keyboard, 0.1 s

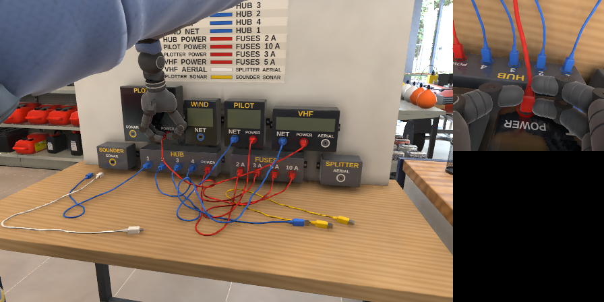R -205 268 1069, 5 96 27, -99 1 16, 7, tips 0 -17 158, 15 11 159, -15 15 160. Base. Camera 413, 0 28 96, 100 0 0

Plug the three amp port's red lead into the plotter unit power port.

> r2 z6 thumb 0 -4 2 index 0 4 1 middle 0 4 1
